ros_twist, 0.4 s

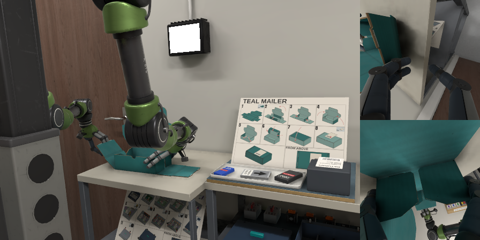R 537 28 31, -13 73 -67, -99 -3 16, 126, tips 0 -90 136, 12 89 137, -12 90 136. L 545 349 56, 13 -60 -79, 5 80 -60, 37, tips 0 27 145, 12 -27 146, -12 -26 147. Base. Camera -515 -709 418, 85 50 -16, 50 -87 -6

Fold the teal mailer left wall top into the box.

right_twist: {linear: {x: 0.000, y: 0.000, z: 0.000}, angular: {x: 0.00, y: 0.00, z: 0.00}}
right_gripper: {position: 0.126}
right_thumb: {thumb_x: 0.000, thumb_y: 0.000, thumb_z: 0.000}
right_index: {index_x: 0.000, index_y: 0.000, index_z: 0.000}
right_middle: {middle_x: 0.000, middle_y: 0.000, middle_z: 0.000}
left_twist: {linear: {x: 0.004, y: -0.073, z: 0.052}, angular: {x: -0.20, y: -0.02, z: -0.02}}
left_gripper: {position: 0.037}
left_thumb: {thumb_x: 0.000, thumb_y: 0.000, thumb_z: 0.000}
left_index: {index_x: 0.000, index_y: 0.000, index_z: 0.000}
left_middle: {middle_x: 0.000, middle_y: 0.000, middle_z: 0.000}
cmd_vel: {linear: {x: 0.000, y: 0.000}, angular: {z: 0.000}}
